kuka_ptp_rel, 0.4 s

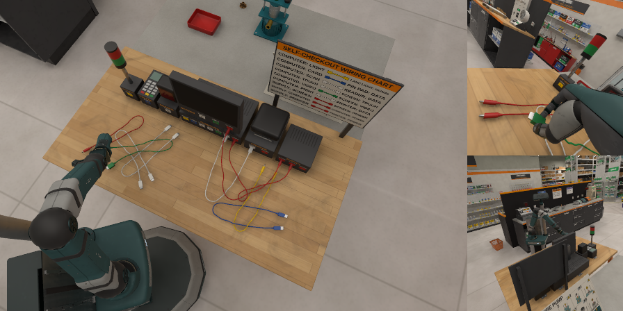R joints -87 17 123 -5 17, 67 533 932, -17 16 -97, 29 95 11, 6, tips 16 33 124, 15 62 125, 7 45 63. Torso joints 570. Base. Camera 470 -57 2088, 9 33 -94, 96 -26 0

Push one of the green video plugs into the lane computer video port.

PTP_REL {A1 2.39, A2 -4.46, A3 3.98, A4 -7.29, A5 11.99}
GRIP(0.0)
